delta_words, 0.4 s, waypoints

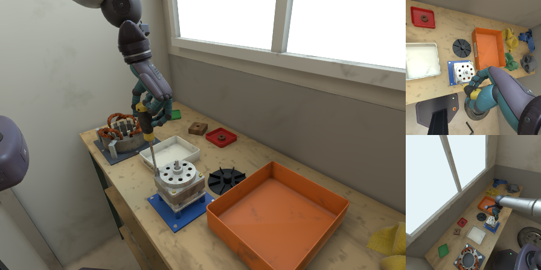R -152 243 506, -47 88 -3, 88 46 -6, 32, tips 16 23 124, 24 69 125, 6 72 125, -10 42 56, -22 42 51. Base. Camera 1360, -3 51 86, 100 5 0

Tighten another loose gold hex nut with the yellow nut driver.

R left 1 down 1 near 2 cw 64 tipleft 1 close 15t500516496i499494498m500488496r499501500l500500500 B500500500
